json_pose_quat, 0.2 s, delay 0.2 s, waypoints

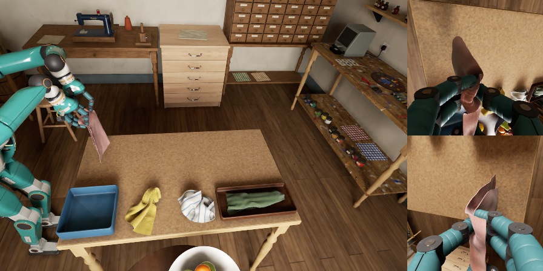R 533 -45 286, 37 14 -92, -93 0 -37, 0, tips 0 -6 147, 12 7 148, -12 5 148. L 534 44 288, 36 -15 -92, 93 1 37, 0, tips 0 5 143, 12 -6 145, -12 -6 145. Base. Camera 896 -891 1000, 14 71 -69, 99 -13 7
{"right": {"position": [0.533, -0.045, 0.286], "rotation": [0.181, -0.703, 0.683, -0.084], "gripper": 0.000, "thumb": [0.000, -0.006, 0.147], "index": [0.012, 0.007, 0.148], "middle": [-0.012, 0.005, 0.148]}, "left": {"position": [0.534, 0.044, 0.288], "rotation": [0.185, 0.700, 0.685, 0.078], "gripper": 0.000, "thumb": [0.000, 0.005, 0.143], "index": [0.012, -0.006, 0.145], "middle": [-0.012, -0.006, 0.145]}, "base": [0.000, 0.000, 0.000]}

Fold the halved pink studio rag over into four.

{"right": {"position": [0.534, -0.045, 0.292], "rotation": [0.182, -0.702, 0.683, -0.086], "thumb": [0.000, 0.019, 0.132], "index": [0.012, -0.013, 0.138], "middle": [-0.012, -0.014, 0.138]}, "left": {"position": [0.536, 0.044, 0.294], "rotation": [0.187, 0.700, 0.685, 0.080], "thumb": [0.000, -0.010, 0.135], "index": [0.012, 0.007, 0.139], "middle": [-0.012, 0.007, 0.139]}, "base": [0.000, 0.000, -0.001]}
